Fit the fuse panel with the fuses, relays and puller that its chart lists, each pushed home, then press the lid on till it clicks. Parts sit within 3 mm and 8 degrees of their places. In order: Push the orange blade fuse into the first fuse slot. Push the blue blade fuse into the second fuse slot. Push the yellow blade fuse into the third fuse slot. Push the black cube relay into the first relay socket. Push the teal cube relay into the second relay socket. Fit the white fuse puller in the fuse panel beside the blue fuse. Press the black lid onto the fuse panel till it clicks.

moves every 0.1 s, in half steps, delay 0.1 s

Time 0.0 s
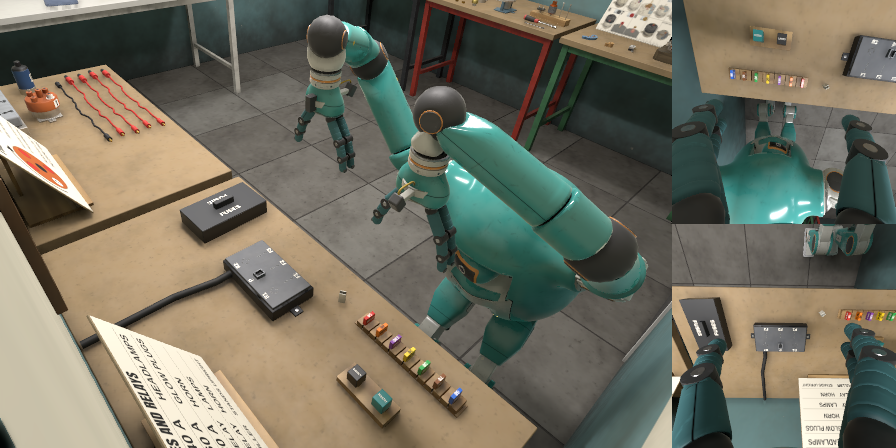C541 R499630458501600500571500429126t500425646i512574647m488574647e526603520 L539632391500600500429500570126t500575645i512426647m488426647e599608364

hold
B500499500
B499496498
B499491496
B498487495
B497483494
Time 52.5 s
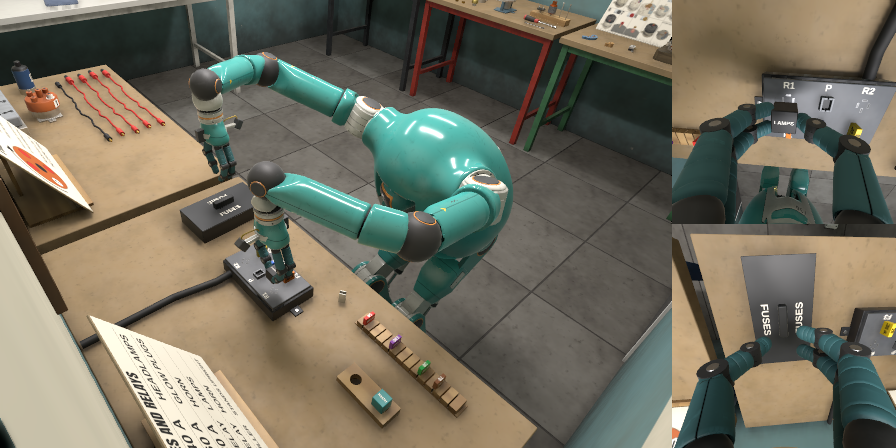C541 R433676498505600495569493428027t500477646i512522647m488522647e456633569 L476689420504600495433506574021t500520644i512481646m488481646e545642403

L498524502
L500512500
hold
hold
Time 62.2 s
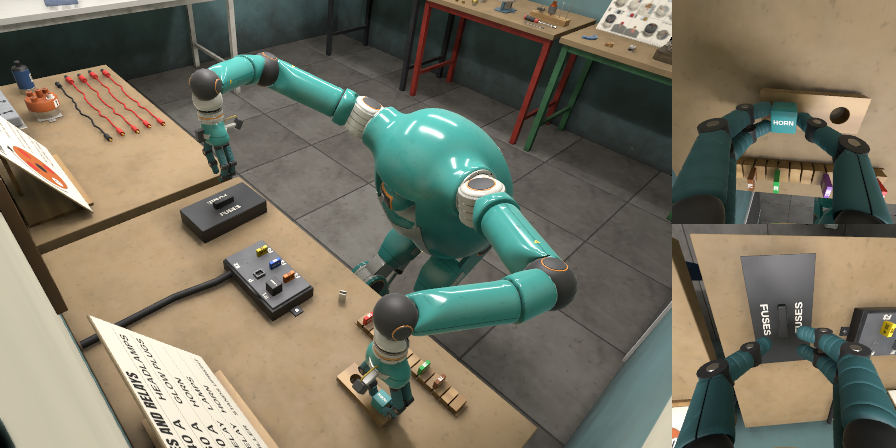C541 R433676498505600495569493428027t500477646i512522647m488522647e456633569 L534703357504600495434506575025t500522646i512479647m488480647e602647382

Lt500471486i500521492m500521491
Lt500469484i500523490m500524490
L500498500t500469484i500524490m500525489
L500488500t500470484
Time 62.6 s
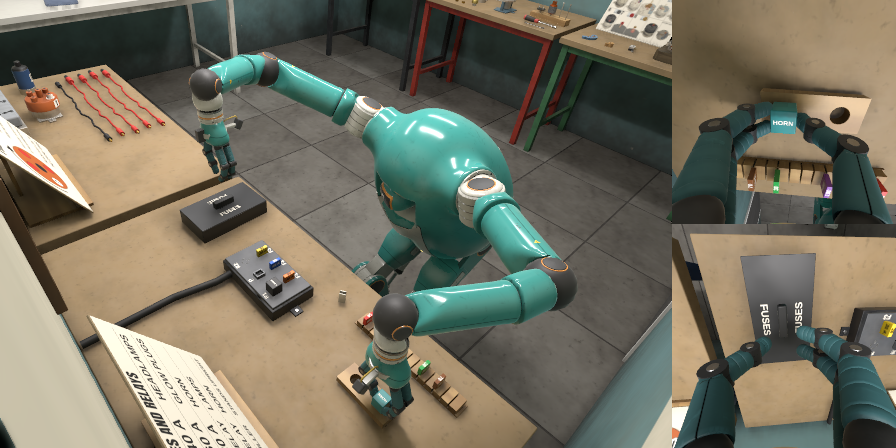C541 R433676498505600495569493428027t500477646i512522647m488522647e456633569 L534703357504600496434506575021t500519645i512480646m488481647e602647382

L500476500
L500456502
L498440504
L489434513
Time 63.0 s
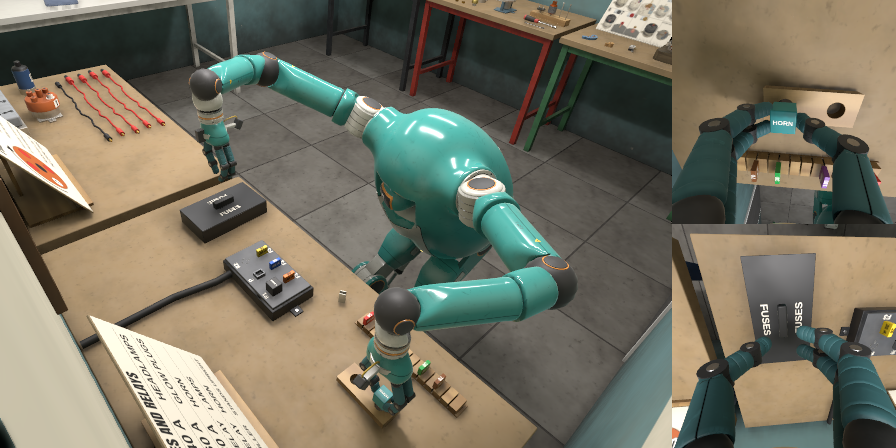C541 R433676498505600495569493428027t500477646i512522647m488522647e456633569 L534696357504600495434506575021t500519645i512480646m488481647e602645383

L479438524
L466450539
L454464553
L443478564
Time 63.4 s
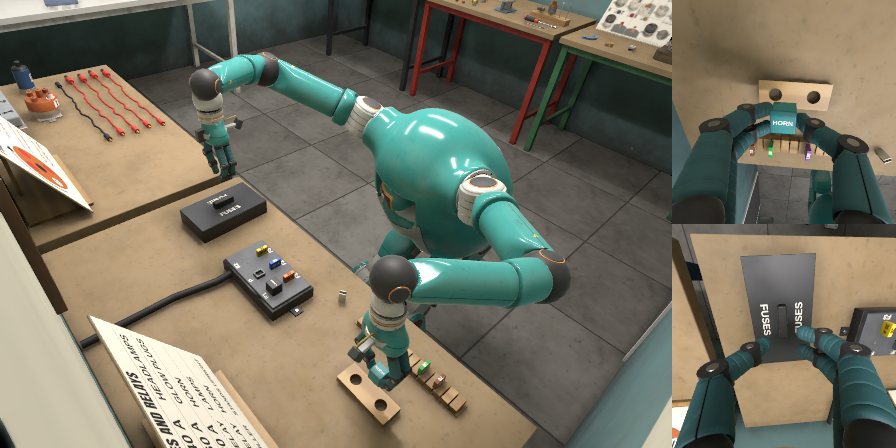C541 R433676498505600495569493428027t500477646i512522647m488522647e456633569 L528684363504600495434506575021t500519645i512480646m488481647e595642383

L434490573
L429496577e439492509
L429498579e436490513
L429500579
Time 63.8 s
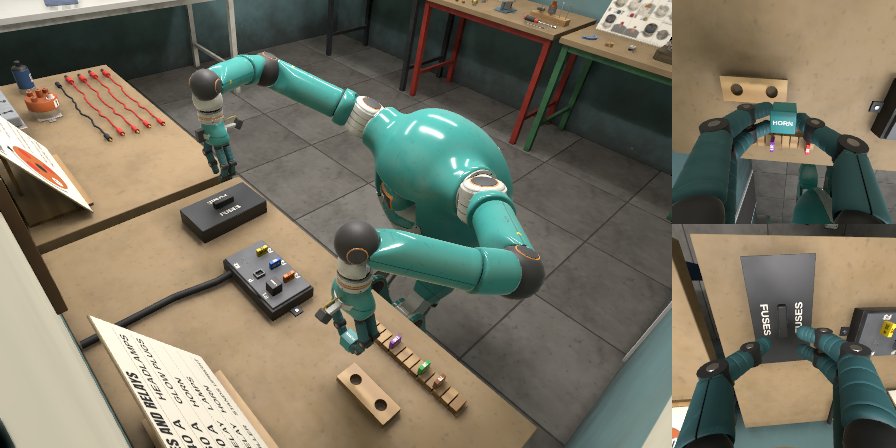C541 R433676498505600495569493428027t500477646i512522647m488522647e456633569 L515682377504600495434506575021t500519645i512480646m488481647e585641384

L429500579
L429500579
L429500581
L429500579
